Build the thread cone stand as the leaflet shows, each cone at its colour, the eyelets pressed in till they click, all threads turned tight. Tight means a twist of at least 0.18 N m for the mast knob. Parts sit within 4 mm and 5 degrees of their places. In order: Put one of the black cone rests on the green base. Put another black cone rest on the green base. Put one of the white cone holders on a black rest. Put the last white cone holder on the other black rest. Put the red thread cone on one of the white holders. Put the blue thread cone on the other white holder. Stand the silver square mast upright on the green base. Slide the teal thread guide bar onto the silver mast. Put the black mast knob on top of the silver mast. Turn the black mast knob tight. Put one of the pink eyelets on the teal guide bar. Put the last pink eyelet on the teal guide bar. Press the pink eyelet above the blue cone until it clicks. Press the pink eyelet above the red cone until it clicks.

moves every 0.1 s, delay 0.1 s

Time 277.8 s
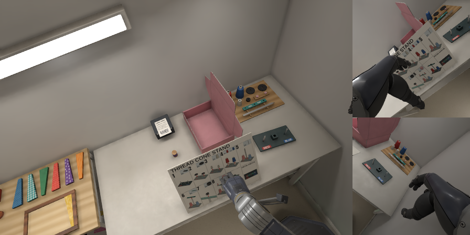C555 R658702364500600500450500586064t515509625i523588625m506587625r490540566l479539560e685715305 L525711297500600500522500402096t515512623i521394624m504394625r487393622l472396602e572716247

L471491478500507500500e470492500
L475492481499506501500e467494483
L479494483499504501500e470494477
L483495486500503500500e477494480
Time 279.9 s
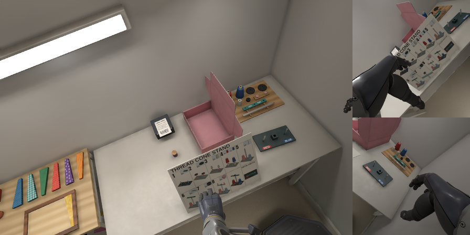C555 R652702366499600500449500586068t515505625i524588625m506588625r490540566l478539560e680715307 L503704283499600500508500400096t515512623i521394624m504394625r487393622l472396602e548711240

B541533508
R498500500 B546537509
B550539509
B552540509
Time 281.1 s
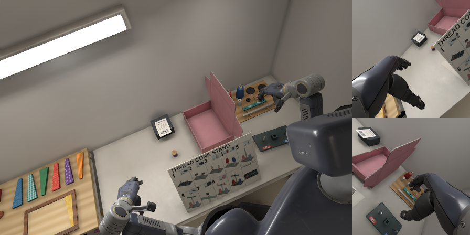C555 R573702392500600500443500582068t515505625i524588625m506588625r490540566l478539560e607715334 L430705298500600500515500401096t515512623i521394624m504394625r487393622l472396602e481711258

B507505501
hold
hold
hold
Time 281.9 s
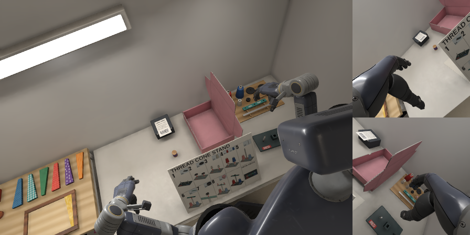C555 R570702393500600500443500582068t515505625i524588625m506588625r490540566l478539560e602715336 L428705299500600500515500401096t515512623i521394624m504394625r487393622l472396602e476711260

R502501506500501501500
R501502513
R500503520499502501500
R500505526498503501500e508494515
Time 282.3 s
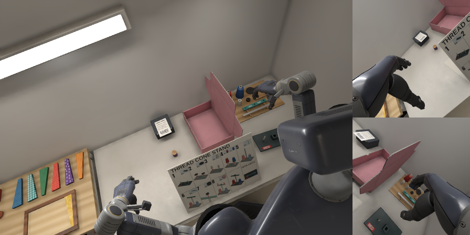C555 R569703399499600499444501583068t515505625i524588625m506588625r490540566l478539560e602714339 L428705299500600500515500401096t515512623i521394624m504394625r487393622l472396602e476711260

R500506531498504501500e510493516
R501507536499504501500e510492518
R502508539499505501500e509490520
R503509542499506501500e509489522
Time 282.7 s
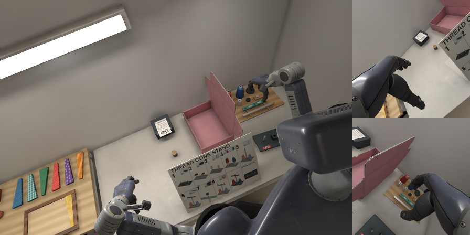C555 R566706412498600496449503586068t515505625i524588625m506588625r490540566l478539560e604712346 L428705299500600500515500401096t515512623i521394624m504394625r487393622l472396602e476711260

R504509545499507501500e509486523
R505510546499508501500e510484524
R508510547500509500500e509483524
R511511546500509499500e509482524
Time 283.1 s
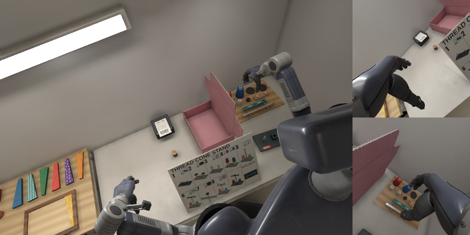C555 R564711432497600493459505591068t515505625i524589625m506588625r490540566l478539560e607705357 L428705299500600500515500401096t515512623i521394624m504394625r487393622l472396602e476711260

R514509545500510499500e508480524
R516508543501511499500e507479523
R519506541502511499500e506478521
R522505537502511499500e506478519
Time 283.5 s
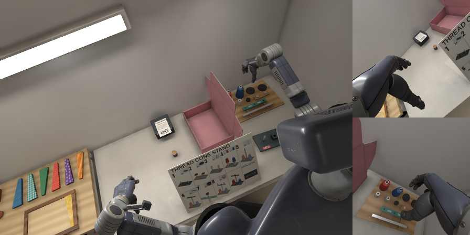C555 R567715455498600493475506597069t515505625i524589625m506588625r490540566l478539560e608694370 L428705299500600500515500401096t515512623i521394624m504394625r487393622l472396602e476711260

R523503534502510498500e505478518
R524501530503510498500e503480516
R523499526503510498500e503481513
R522498521503509498500e502483512
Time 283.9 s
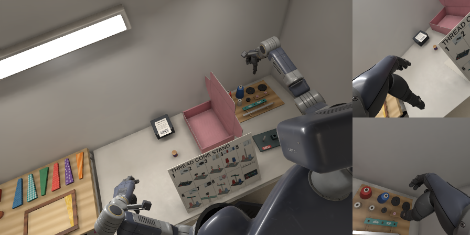C555 R573716469499600496488504599069t515505625i524589625m506588625r490540566l478539560e609687376 L428705299500600500515500401096t515512623i521394624m504394625r487393622l472396602e476711260

R520498517503507499500e501486510
R517497513502506499500e501487507
R513497509502504499500
R508498505502503499500
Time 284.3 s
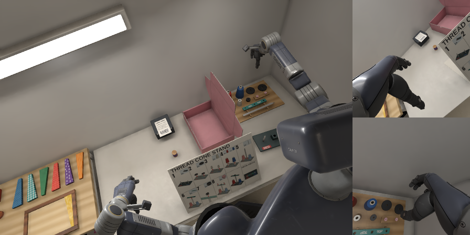C555 R580716478500600499499501600069t515505625i524589625m506588625r490540566l478539560e609681380 L428705299500600500515500401096t515512623i521394624m504394625r487393622l472396602e476711260

R504499501
hold
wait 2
R500499499
R500500499 L500501498
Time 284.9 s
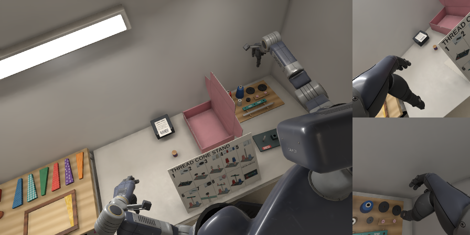C555 R581716480500600500500500600069t515505625i524589625m506588625r490540566l478539560e609680381 L428705299500600500515500401096t515512623i521394624m504394625r487393622l472396602e476711260

R500504499e500503502 L500505498e500505500
R500510498e500509501 L500510499e499511501
R500515498e499515501 L500515499e498516501
R500519499e498518501 L500520499e500519500
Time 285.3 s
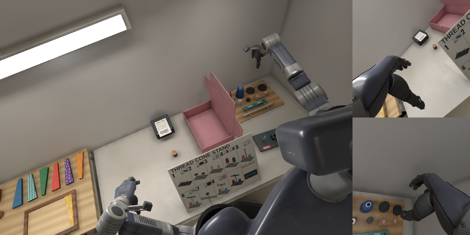C555 R581720479500600500500500600069t515505625i524589625m506588625r490540566l478539560e609684381 L428709299500600500515500401096t515512623i521394624m504394625r487393622l472396602e476715260

R500524499e498520501 L500525499e503522499
R500523499e498520501 L500524499e503522500
R500520498e498520501 L501520499e500520500
R500518498e499519501 L501519499e499519500
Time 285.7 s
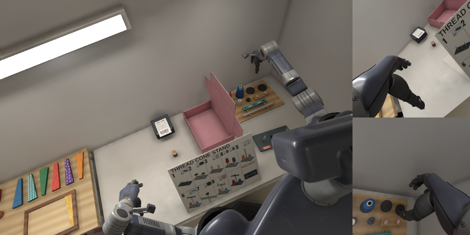C555 R581730480500600500500500600069t515505625i524589625m506588625r490540566l478539560e609693381 L428720299500600500515500401096t515512623i521394624m504394625r487393622l472396602e477725259

R500519498e499519501 L500520498e500520501
R500518499e499518502 L500519498e499520501
R500519499e499519502 L500519499e498520501
R500520499e499520501 L500520499e499520501
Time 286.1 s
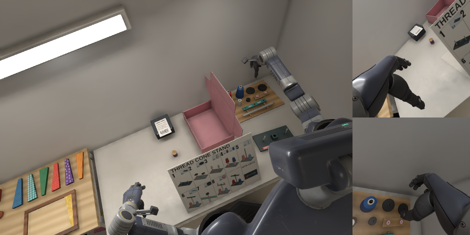C555 R581738480500600500500500600069t515505625i524589625m506588625r490540566l478539560e609699381 L428727299500600500515500401096t515512623i521394624m504394625r487393622l472396602e477731259

R500521499e499520501 L500521499e500520500
R500519499e499519501 L500519499e499520500
R500518498e499519501 L500519499e499520501
R500518498e499519501 L500519499e499520501
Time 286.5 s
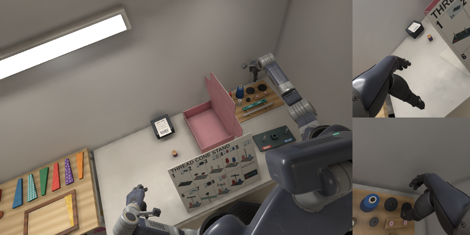C555 R581747480500600500500500600069t515505625i524589625m506588625r490540566l478539560e609708381 L428736299500600500515500401096t515512623i521394624m504394625r487393622l472396602e477740259

R501519499e499519501 L500519499e499520500
R500519499e499519501 L500520499e499520500
R500520499e499520501 L500521499e500521500
R500520499e499520501 L500521499e500521501
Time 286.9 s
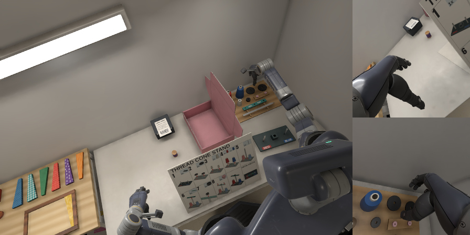C555 R581756480500600500500500600069t515505625i524589625m506588625r490540566l478539560e609717381 L428745299500600500515500401096t515512623i521394624m504394625r487393622l472396602e477749259

R500519499e499520501 L500520498e499520501
R500516499e499519502 L500517499e497519501
R500512498e500516502 L500512499e495517502
R500507498e500509502 L500507499e497510502
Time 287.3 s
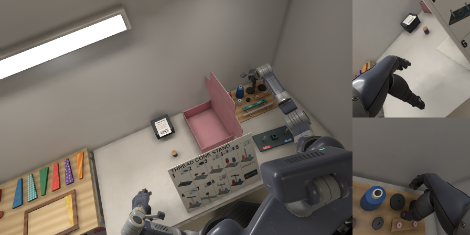C555 R581764480500600500500500600069t515505625i524589625m506588625r490540566l478539560e609726381 L428754299500600500515500401096t515512623i521394624m504394625r487393622l472396602e477758259

Re499502501 Le499503501
R500499499
hold
hold
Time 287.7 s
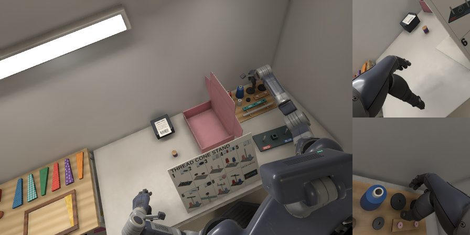C555 R581765479500600500500500600069t515505625i524589625m506588625r490540566l478539560e609729381 L428755299500600500515500401096t515512623i521394624m504394625r487393622l472396602e476761260

R500508499
R499517499
R499526499
R499529499t500504500i500496500m500496500
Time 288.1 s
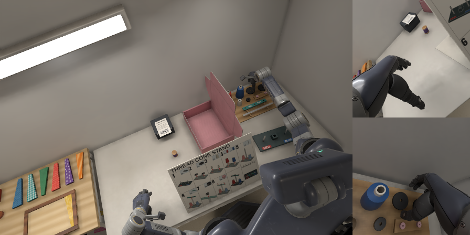C555 R581772480500600500500500600069t515505625i524589625m506588625r490540566l478539560e608731380 L428755299500600500515500401096t515512623i521394624m504394625r487393622l472396602e476761260

R499526499t500505500i500495500m500495500
R499520499500500500500i500495500m500495500
R500511498t500504500i500495500m500495500
Rt500504500i500495500m500495500
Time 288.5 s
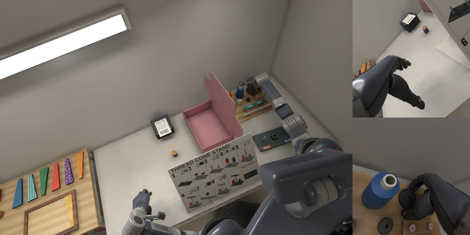C555 R580780480500600500500500600059t515509625i523583625m506583625r490540566l478539560e606733379 L428755299500600500515500401096t515512623i521394624m504394625r487393622l472396602e476761260

Rt500504500i500495500m500495500
Rt500504500i500495500m500495500
Rt500499500i500501500m500495500
Rt500502500i500499500m500499500
Rt500510499i500496499m500496499r500500498l501500498
Rt501517498i499492499m500494498r500500497l501500497
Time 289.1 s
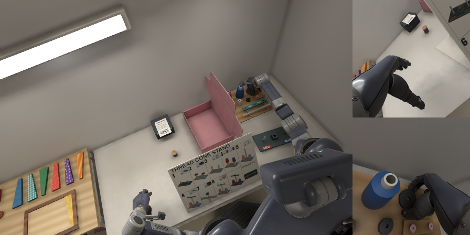C555 R580780479500600500500500600054t515511625i524580625m506580625r490540566l478539560e606733379 L428755299500600500515500401096t515512623i521394624m504394625r487393622l472396602e476761260

Rt501518498i499491499m500492498r500500497
Rt501518497i499490499m500491498r500500497l501500497
R500499499r500500497
R500491499r500500497l501500498
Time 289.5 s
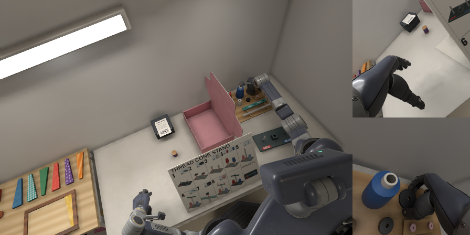C555 R580781479500600500500500600051t515513624i524579625m506579625r490540563l479539557e606733379 L428755299500600500515500401096t515512623i521394624m504394625r487393622l472396602e476761260

R500480499r500500497l500500498
R500464498
R499456493500499500500t502518498r500501497l500500498
R496460478500496500500
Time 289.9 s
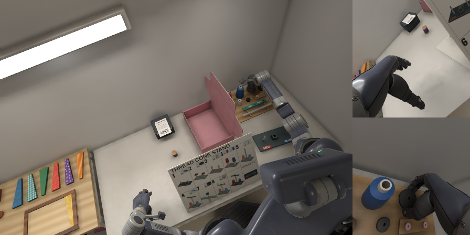C555 R580770479500600500500500600051t515513624i524579625m506579625r490540559l479539554e609731380 L428755299500600500515500401096t515512623i521394624m504394625r487393622l472396602e476761260

R493470463500494500500e518514481
R491485452499492500500r500501498l500501499e518523473
R489495446499491501500e512528468
R488500445499491501500e507529466
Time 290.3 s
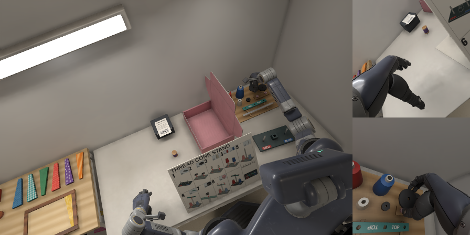C555 R581760462500600500491500600050t515513624i524578625m506579625r490541557l479540552e618741370 L428755299500600500515500401096t515512623i521394624m504394625r487393622l472396602e476761260

R488500445499491500500r499501499l500501499e504526466
R488501445499491500500e501524466
R488501445499491500500e498523465
R489501444499491501500e495522465
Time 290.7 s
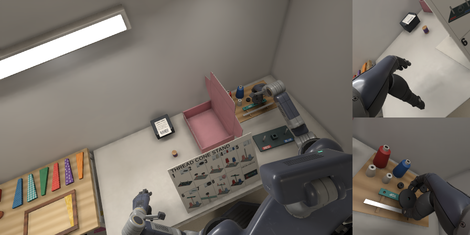C555 R580759441500600501480500598050t515513624i524578625m506579625r490542556l478541551e621749359 L428755299500600500515500401096t515512623i521394624m504394625r487393622l472396602e476761260

R489500444499491501500
R488500445499491500500
R488500445499490500500
R489500445499490500500
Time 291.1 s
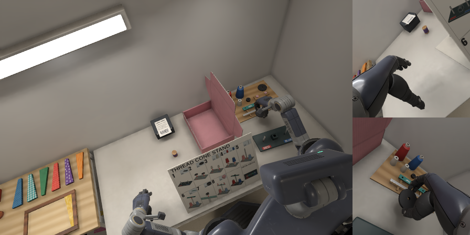C555 R580759417500600501467499594050t515513624i524578625m506579625r490542556l478541551e620759343 L428755299500600500515500401096t515512623i521394624m504394625r487393622l472396602e476761260

R489501446499491500500
R489501449499492500500
R490501455499492500500
R493504469499494501500
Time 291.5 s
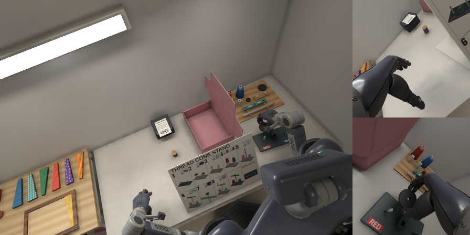C555 R580759394500600501455499589050t515513624i524578625m506579625r490542556l478541551e610766324 L428755299500600500515500401096t515512623i521394624m504394625r487393622l472396602e476761260

R497507482
R499506492499499500500
hold
hold
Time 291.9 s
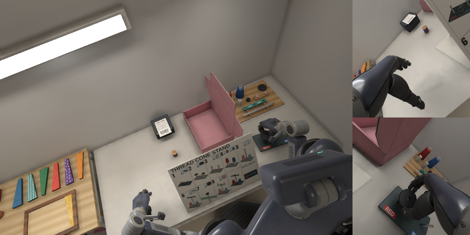C555 R580761384500600500450500587050t515513624i524578625m506579625r490542556l478541551e598768314 L428755299500600500515500401096t515512623i521394624m504394625r487393622l472396602e476761260

hold
hold
R500503501
R499507502
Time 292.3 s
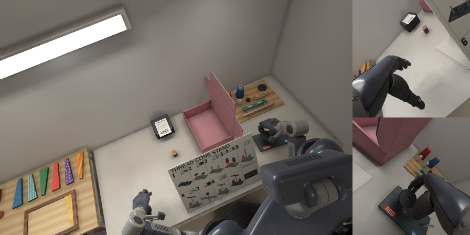C555 R580761384500600500450500587050t515513624i524578625m506579625r490542556l478541551e598768314 L428755299500600500515500401096t515512623i521394624m504394625r487393622l472396602e476761260

R499509501
R501509500
R501511500
R501515499
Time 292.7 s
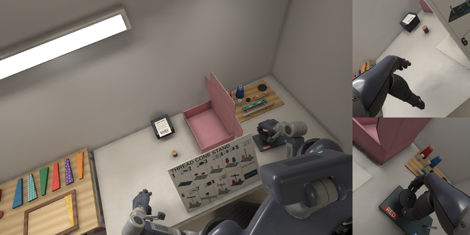C555 R580765385500600499450500587050t515513624i524578625m506579625r490542556l478541551e593768311 L428755299500600500515500401096t515512623i521394624m504394625r487393622l472396602e476761260

R501522499
R501527499e468493484
R501525499
R501518499t500514498i499493499m500494499r500501500l500501500
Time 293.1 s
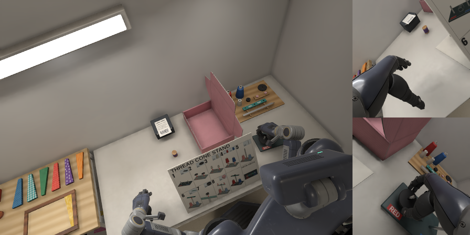C555 R580774385500600500450500587050t516513624i524578625m506578625r490542556l478541551e582766303 L428755299500600500515500401096t515512623i521394624m504394625r487393622l472396602e476761260

R501509500t500505500i500498500m500498500l500501500
Rt500499500i500501500m500501500r500499500l500499500
Rt500498500i500502500m500502500r500499500l500499500
Rt500497500i500503500m500503500
Rt500496500i500504500m500504500
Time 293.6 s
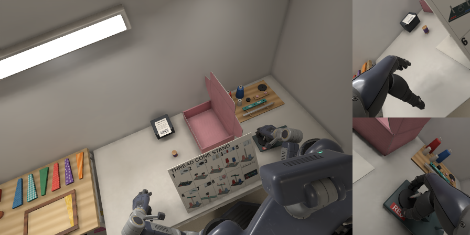C555 R580779385500600500450500587055t515510624i524580625m506580625r490542556l478541551e578764300 L428755299500600500515500401096t515512623i521394624m504394625r487393622l472396602e476761260

Rt500496500i500506500m500507500r500499502l500500503
Rm500507500r500499506l501499503
Rt500499500m500506500r500499505l501500504
Rm500504500l501499504
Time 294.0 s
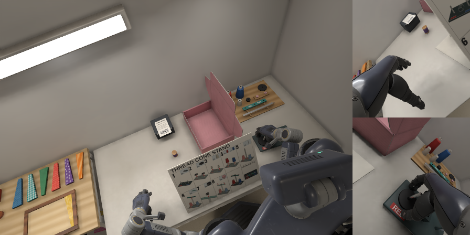C555 R580779385500600500450500587064t515507624i524586625m506586625r490541558l478540553e578764300 L428755299500600500515500401096t515512623i521394624m504394625r487393622l472396602e476761260

Rr500500502l500500503
Rm500501501r500500502
Rr500500502l500500502
Rm501499501r500500502
Rr500500502
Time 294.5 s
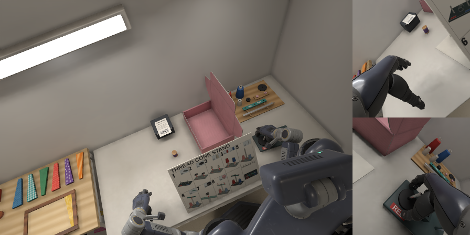C555 R580779385500600500450500587066t515506624i524586625m506589626r490540564l478540558e578764300 L428755299500600500515500401096t515512623i521394624m504394625r487393622l472396602e476761260

Rm501498500r500500502l501500501
Rm500498500
R500499499r500500501l501499501
R500491499m500498500
R501481500t500499500i500502500m500501500
R504469505
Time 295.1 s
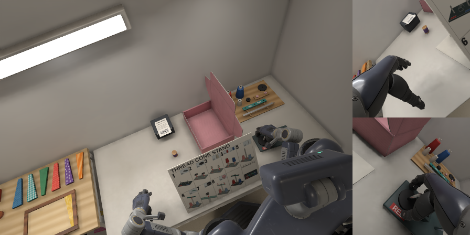C555 R580777385500600500450500587065t515506624i524586625m507587626r490540566l479539560e580765301 L428755299500600500515500401096t515512623i521394624m504394625r487393622l472396602e476761260

R507464513500503500500
R513474527500509500500
R518488540500514500500
R521496547500516501500
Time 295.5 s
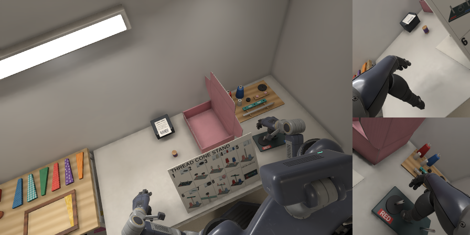C555 R581765392501600500456500590068t515506624i524588625m507588626r490540566l479539560e601768317 L428755299500600500515500401096t515512623i521394624m504394625r487393622l472396602e476761260

R522499550501517501500
R522501550501517500500
R522501549501517500500e525483533
R522501549501517500500e521482534
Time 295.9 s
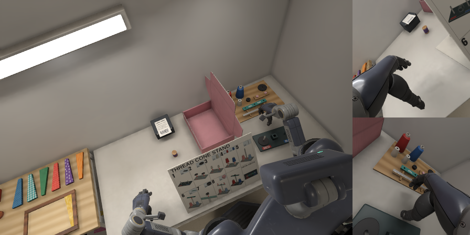C555 R586764415500600499479501598068t515506624i524588625m507588626r490540566l479539560e615763336 L428755299500600500515500401096t515512623i521394624m504394625r487393622l472396602e476761260

R523501550501517500500e515482535
R522501550501517500500e510481535
R522501549501517499500
R522502549501516499500
